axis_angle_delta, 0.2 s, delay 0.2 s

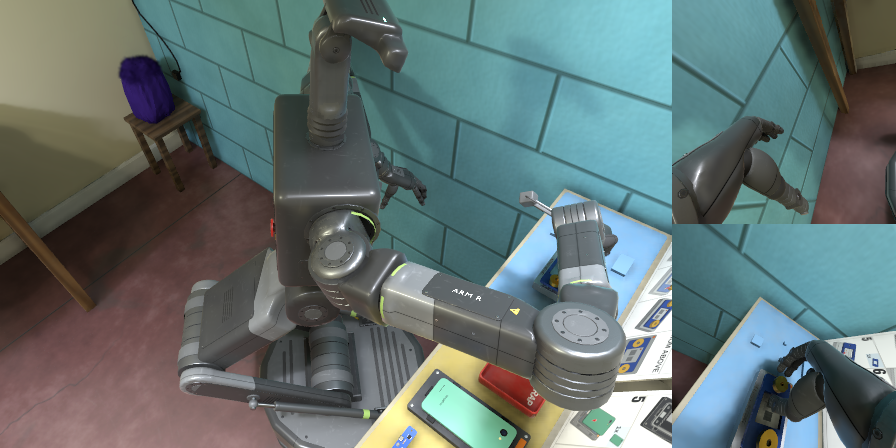R 510 -95 846, -1 -1 -100, 80 59 -1, 37, tips 15 21 125, 24 72 126, 7 73 126, -10 40 66, -21 39 59. L 238 325 611, 0 0 -100, -100 0 0, 96, tips 15 12 123, 21 -106 124, 4 -106 125, -13 -107 122, -28 -104 102. Base. Camera 51 -672 1688, -1 66 -75, 99 -8 -9

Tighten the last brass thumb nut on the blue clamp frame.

right position: 0.1 0.0 0.1; rotation: 0.02 -0.01 1.00 31.9; gripper: 3.7; thumb: 0.0 0.0 0.0; index: 0.0 0.0 0.0; middle: 0.0 0.1 -0.1; ring: 0.0 0.0 -0.1; little: 0.0 0.0 0.0
left position: 0.0 0.0 -0.1
base: 0.0 0.0 0.0
